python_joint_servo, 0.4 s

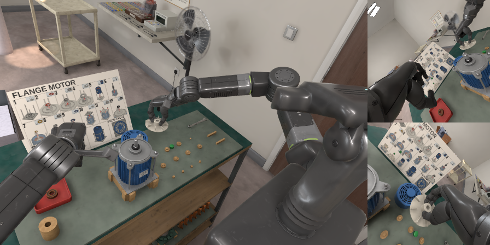R joints 110 38 -118 92 77 -45 49, 577 -161 1040, 1 0 -100, 97 26 1, 20, tips 16 29 125, 24 64 125, 6 65 126, -10 43 56, -22 42 51. L joints 119 65 -110 122 69 -39 42, 479 181 1146, 30 -17 -94, -81 47 -34, 21, tips 17 -22 107, 17 -72 107, 6 -44 74, -10 -40 66, -21 -39 59. Torso joints 349. Base. Camera -4 337 1664, 52 -59 -62, -64 -75 17
right.servo_j([1.927, 0.661, -2.065, 1.614, 1.347, -0.789, 0.849])
right.gripper.move(0.020)
right.move_thumb(0.016, 0.029, 0.125)
right.move_index(0.024, 0.064, 0.125)
right.move_middle(0.006, 0.065, 0.126)
right.move_ring(-0.010, 0.043, 0.056)
right.move_little(-0.022, 0.042, 0.051)
left.servo_j([2.077, 1.135, -1.928, 2.134, 1.197, -0.687, 0.734])
left.gripper.move(0.021)
left.move_thumb(0.017, -0.022, 0.107)
left.move_index(0.017, -0.072, 0.107)
left.move_middle(0.006, -0.044, 0.074)
left.move_ring(-0.010, -0.040, 0.066)
left.move_little(-0.021, -0.039, 0.059)
torso.move(0.349)
base.move(0.000, 0.000, 0.000)

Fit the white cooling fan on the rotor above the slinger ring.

right.servo_j([2.059, 0.566, -2.004, 1.726, 1.403, -0.940, 1.002])
right.gripper.move(0.004)
right.move_thumb(0.017, 0.052, 0.116)
right.move_index(0.022, 0.054, 0.122)
right.move_middle(0.006, 0.052, 0.121)
left.servo_j([2.074, 1.135, -1.929, 2.134, 1.193, -0.684, 0.735])
left.move_little(-0.021, -0.039, 0.060)
torso.move(0.350)
